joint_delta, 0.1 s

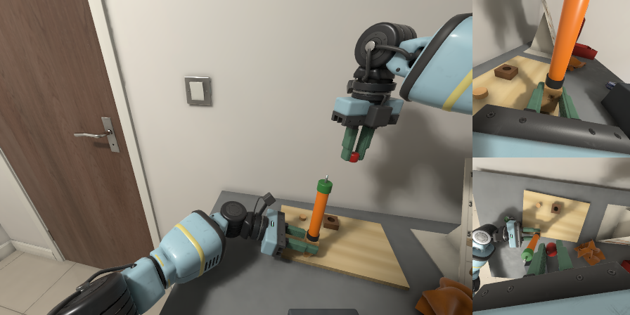R joints 146 28 -98 58 -73 105 -156, 621 -259 277, 1 0 -100, 11 -99 0, 21. L joints 94 -4 -66 43 133 -58 93, 575 -189 51, -19 -96 -19, -98 19 0, 28. Torso joints 354. Base. Camera 223 0 466, 90 0 -45, 0 -100 0

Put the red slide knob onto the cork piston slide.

R520497490576538486572479 L502502497501497500504472 T498 B500500500
